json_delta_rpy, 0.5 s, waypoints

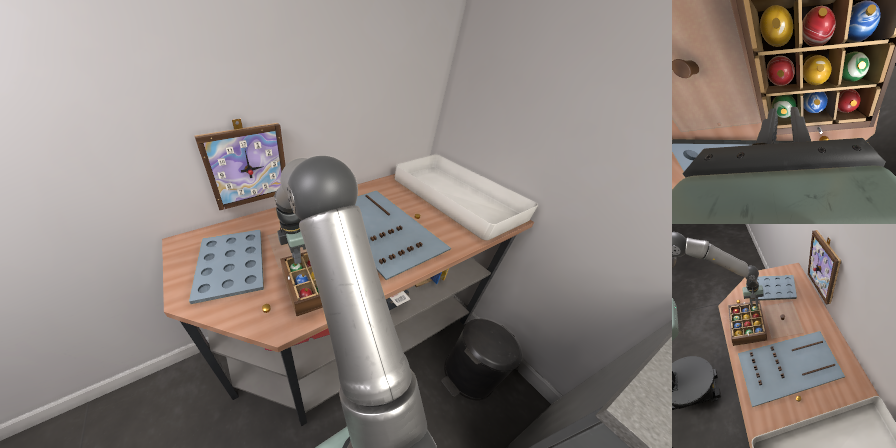R 599 -61 90, -2 1 -100, -99 11 2, 19. Camera 8 109 704, 69 -37 -62, -47 -88 0

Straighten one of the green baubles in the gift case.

{"arm": {"position": {"x": 0.9, "y": 5.9, "z": -0.6}, "rotation": {"roll": 1.6, "pitch": -0.3, "yaw": -0.1}}}
